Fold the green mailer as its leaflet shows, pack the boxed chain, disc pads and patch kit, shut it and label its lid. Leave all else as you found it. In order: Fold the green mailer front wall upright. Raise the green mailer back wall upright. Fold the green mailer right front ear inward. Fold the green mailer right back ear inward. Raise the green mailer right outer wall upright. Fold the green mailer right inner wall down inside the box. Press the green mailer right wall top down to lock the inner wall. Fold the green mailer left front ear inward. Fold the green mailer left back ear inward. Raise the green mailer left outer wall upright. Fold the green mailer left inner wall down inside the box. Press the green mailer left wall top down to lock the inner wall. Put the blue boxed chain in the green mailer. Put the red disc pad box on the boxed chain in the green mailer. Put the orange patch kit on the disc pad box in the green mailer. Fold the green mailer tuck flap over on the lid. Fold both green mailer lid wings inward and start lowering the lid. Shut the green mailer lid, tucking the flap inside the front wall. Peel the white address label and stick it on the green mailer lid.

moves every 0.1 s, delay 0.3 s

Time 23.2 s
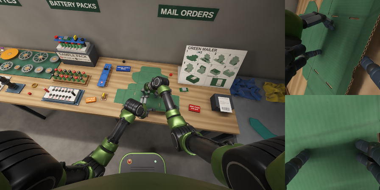C560 R517719372505599513597498476075t500453646i512545647m488546646e551654277 L510701343529563572518570431088t500554645i512450647m488450647e447660241 E500560

Lt500492501
Lt500492500
hold
hold
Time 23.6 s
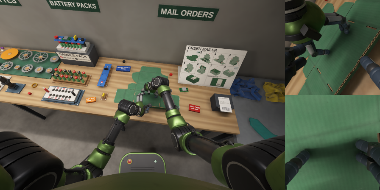C560 R517719372505599514597498476075t500453646i512545647m488546646e551654277 L508697347532554578539567437087t500554645i512450647m488450647e446660238 E500560

hold
R500501501500500500500
Rt500497500
Lt500497501
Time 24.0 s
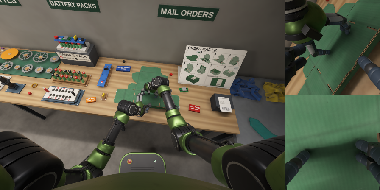C560 R517719372505599514597498476075t500453646i512545647m488546646e551654278 L507697347532554578540567437083t500550645i512450647m488450647e446660237 E500560

Rt500501500
Rt500502500 Lt500499501
Lt500499500
R500499499500500500500t500502500m500499500 L501501499t500500499
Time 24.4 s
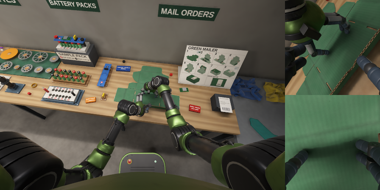C560 R517718372506599513597497476078t500451646i512545647m488546648e551654276 L507697346532554578540567437082t500549646i512450647m488450647e446660236 E500560

hold
hold
Rm500499499 Lt500501500
Rm500500499 Lt500502500
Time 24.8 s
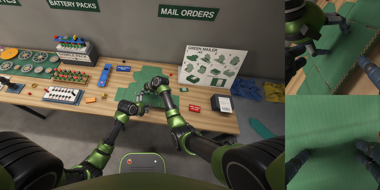C560 R517718372506599513597497476075t500453646i512545647m488546648e551654277 L507697347532554578539567437083t500550645i512450647m488450647e446660236 E500560

hold
Rt500498500i500502500m500502500 L500500497500501501500
Rm500502500 L502502491500503505500t500501500
L504504483501506510500
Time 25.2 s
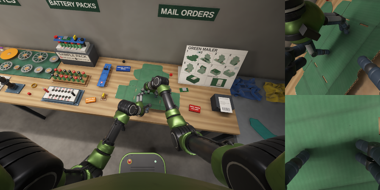C560 R517718372506599513597497476074t500453646i512545647m488545647e551654276 L508697346532554578539567437084t500550645i512450647m488450647e446660236 E500560

L505506478502508513500
R501499498 L504508477502509513500
R501495494499500500500 L503511477502508511500
R501491490 L503513479502507509500
